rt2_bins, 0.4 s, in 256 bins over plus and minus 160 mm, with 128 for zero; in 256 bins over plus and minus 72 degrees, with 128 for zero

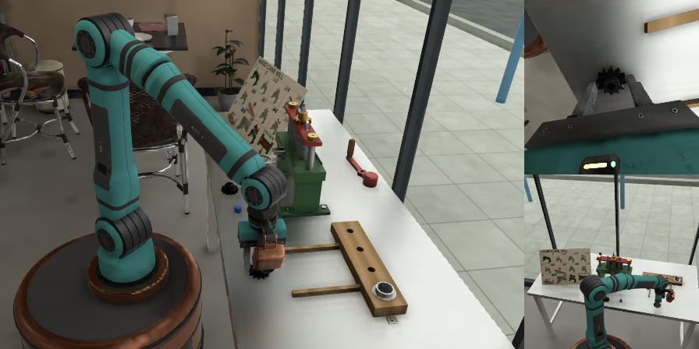R 433 -352 28, 0 0 -100, 100 2 0, 54. Base. Camera 255 -1240 810, 16 85 -50, 99 -16 5

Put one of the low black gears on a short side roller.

0 128 128 128 128 128 128 217 128 128 128
